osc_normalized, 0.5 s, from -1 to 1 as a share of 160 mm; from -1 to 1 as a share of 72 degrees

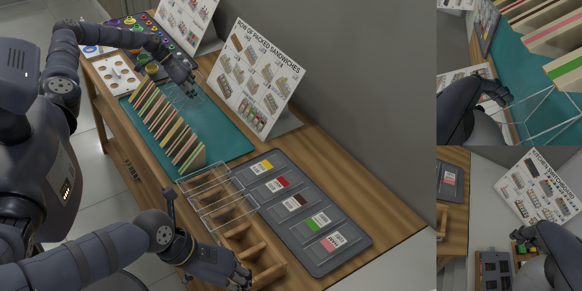R 492 -275 303, 0 0 -100, 100 0 0, 96, tips 15 -12 123, 21 106 124, 4 106 125, -13 107 122, -28 104 102. L 388 648 74, 43 25 -87, -50 86 -1, 67, tips 15 -6 124, 24 -87 125, 7 -88 125, -10 -40 66, -21 -39 60. Base. Camera 492 -704 1111, 1 71 -71, 100 -1 0

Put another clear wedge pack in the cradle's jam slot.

[0.000, 0.000, 0.000, 0.000, 0.000, 0.000, -1.00, 0.000, 0.000, 0.000, 0.000, 0.000, 0.000, 0.000, 0.000, 0.000, 0.000, 0.000, 0.000, 0.000, 0.000, 0.000, 0.011, 0.006, -0.066, 0.000, 0.000, 0.000, -0.01, 0.000, -0.024, 0.000, 0.000, 0.012, 0.000, -0.003, 0.014, -0.002, 0.000, 0.000, 0.000, -0.002, 0.000, -0.005, 0.000, 0.000, 0.000]
